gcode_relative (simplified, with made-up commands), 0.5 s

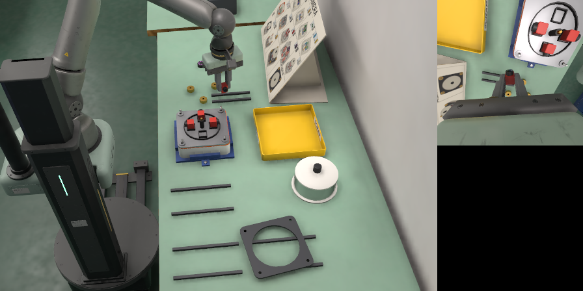R 77 -479 920, 0 -1 -100, -30 95 -1, 19. Base. Camera -1079 -398 1912, 67 -3 -74, -8 -100 -3

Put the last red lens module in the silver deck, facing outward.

G91 G1 X-96.7 Y51.2 Z21.2 A0.1 B0.3 C-12.4 S0.0
